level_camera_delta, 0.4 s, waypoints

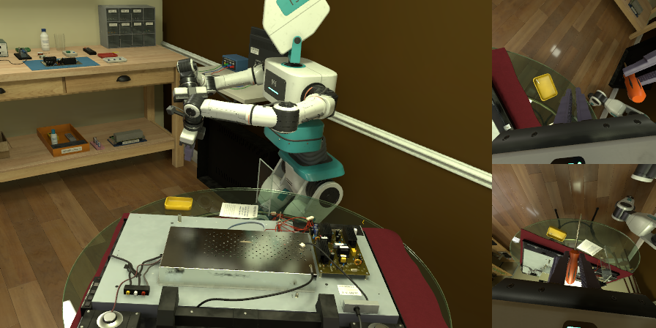R -160 640 1692, 20 82 -54, 93 0 35, 26. L -168 697 1562, -11 89 44, 21 -41 89, 11. Base. Camera 888, 3 42 91, 100 -6 0

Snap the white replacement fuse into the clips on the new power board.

R500500500500500500474 L463574453464462479500 B500500500
